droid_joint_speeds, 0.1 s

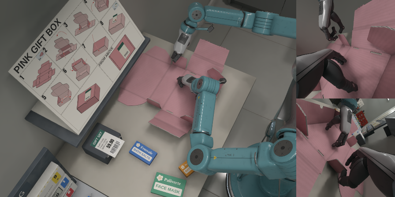R joints 66 19 -41 61 74 -75 -72, 628 -128 63, 21 0 -98, 1 100 0, 9, tips 18 30 106, 18 64 107, 6 44 74. L joints 59 16 -71 98 23 -74 51, 511 -17 16, 0 -1 -100, -92 38 0, 78, tips 14 -1 125, 21 -94 125, 4 -93 124. Torso joints 239. Base. Camera 218 701 1377, 28 -39 -88, -87 -49 -7

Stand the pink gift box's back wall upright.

[-0.04, -0.03, 0.00, -0.10, 0.00, 0.07, -0.10, 0.93, 0.001, 0.016, 0.001, -0.001, -0.017, 0.001, 0.000, 0.000, 0.000, 0.00, 0.00, 0.00, 0.00, 0.00, 0.00, 0.00, 0.19, 0.000, 0.000, 0.000, 0.000, 0.000, 0.000, 0.000, 0.000, 0.000, 0.000, 0.000, 0.000, 0.00]
